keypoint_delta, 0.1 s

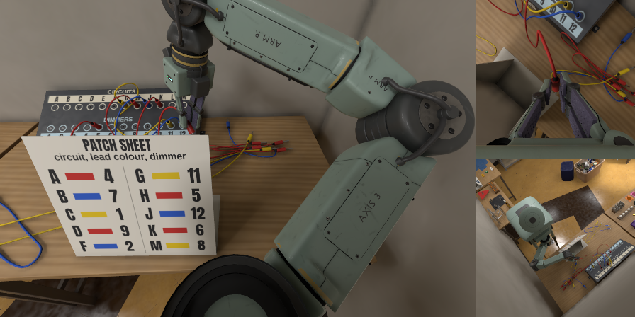R -124 268 382, -23 97 11, 73 10 68, 15. Base. Head -2 47. Camera 1312, 0 73 68, 100 0 0

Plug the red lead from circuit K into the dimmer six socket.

R499482502461479528439481508 B500500500
